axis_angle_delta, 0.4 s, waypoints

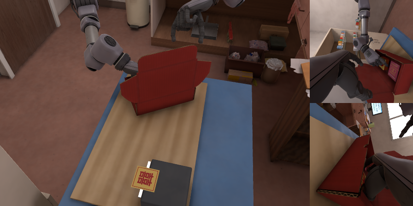R 456 -41 855, 61 9 -79, -3 100 9, 35, tips 15 11 124, 23 76 126, 5 45 63, -12 43 55, -28 40 51. L 398 106 1033, 70 -23 -68, 19 97 -14, 50, tips 15 -2 125, 24 -91 126, 5 -44 74, -11 -40 66, -27 -38 60. Base. Camera 1060 -167 1515, -64 16 -75, 24 97 0

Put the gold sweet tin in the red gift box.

right position: 0.0 0.0 0.1; rotation: -0.17 0.99 -0.02 0.5; gripper: 3.8; thumb: 0.0 -0.2 0.0; index: 0.0 0.2 0.0; middle: 0.0 0.0 0.0; ring: 0.0 0.0 0.0; little: 0.0 0.0 0.0
left position: 1.0 0.6 0.3; rotation: -0.80 0.59 0.09 14.3; gripper: 2.8; thumb: 0.0 -1.6 0.0; index: -0.2 1.6 0.0; middle: 0.0 0.0 -0.1; ring: 0.0 0.0 -0.1; little: 0.0 0.0 0.0
base: 0.0 0.0 0.0
